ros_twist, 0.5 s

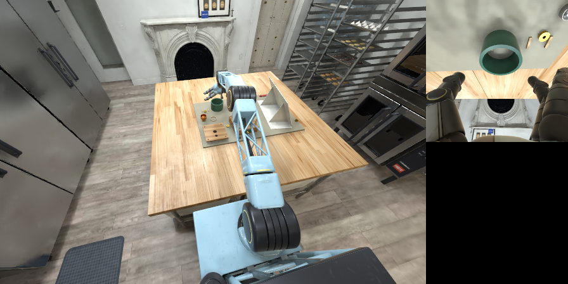R 1120 -117 1060, 47 -5 -88, 11 99 1, 138, tips 0 -82 176, 30 122 159, 0 79 178, -30 123 159. Base. Camera 15 187 1794, 62 -14 -77, -22 -98 0

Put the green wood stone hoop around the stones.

twist: {linear: {x: 0.028, y: 0.016, z: -0.049}, angular: {x: 0.00, y: 0.00, z: 0.00}}
gripper: {position: 0.138}
thumb: {thumb_x: 0.000, thumb_y: 0.000, thumb_z: 0.000}
index: {index_x: 0.000, index_y: 0.000, index_z: 0.000}
middle: {middle_x: 0.000, middle_y: 0.000, middle_z: 0.000}
ring: {ring_x: 0.000, ring_y: 0.000, ring_z: 0.000}
cmd_vel: {linear: {x: 0.000, y: 0.000}, angular: {z: 0.000}}
